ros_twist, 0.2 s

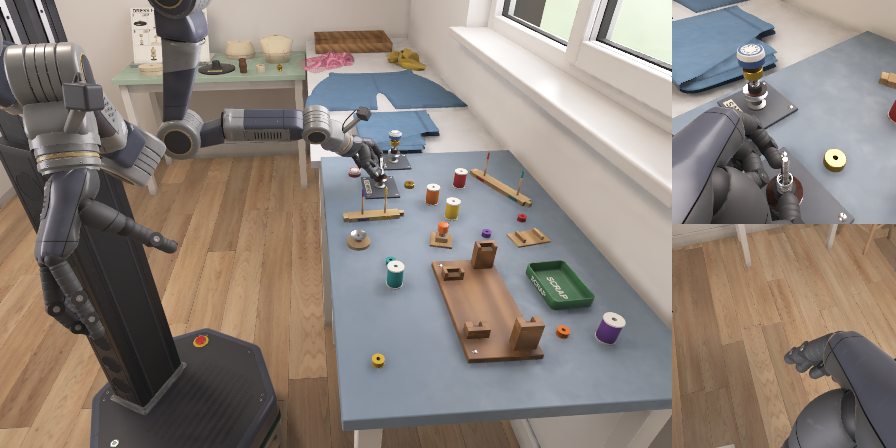R 347 -275 254, 52 20 -83, -15 -94 -32, 96, tips 15 -12 123, 21 106 124, 4 106 125, -13 107 122, -28 104 102. L 416 455 45, 59 4 -81, 8 -100 1, 13, tips 17 -28 106, 18 -67 108, 7 -44 74, -10 -40 66, -22 -39 59. Base. Camera 704 -524 591, -32 76 -57, 92 39 -1

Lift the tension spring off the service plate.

right_twist: {linear: {x: 0.000, y: 0.000, z: 0.000}, angular: {x: 0.00, y: 0.00, z: 0.00}}
right_gripper: {position: 0.096}
right_thumb: {thumb_x: 0.000, thumb_y: 0.000, thumb_z: 0.000}
right_index: {index_x: 0.000, index_y: 0.000, index_z: 0.000}
right_middle: {middle_x: 0.000, middle_y: 0.000, middle_z: 0.000}
right_ring: {ring_x: 0.000, ring_y: 0.000, ring_z: 0.000}
right_little: {little_x: 0.000, little_y: 0.000, little_z: 0.000}
left_twist: {linear: {x: 0.000, y: 0.000, z: 0.000}, angular: {x: 0.00, y: 0.00, z: 0.00}}
left_gripper: {position: 0.005}
left_thumb: {thumb_x: 0.000, thumb_y: -0.025, thumb_z: 0.000}
left_index: {index_x: 0.001, index_y: 0.027, index_z: -0.001}
left_middle: {middle_x: 0.000, middle_y: 0.000, middle_z: 0.000}
left_ring: {ring_x: 0.000, ring_y: 0.000, ring_z: 0.000}
left_little: {little_x: 0.000, little_y: 0.000, little_z: 0.000}
cmd_vel: {linear: {x: 0.000, y: 0.000}, angular: {z: 0.00}}
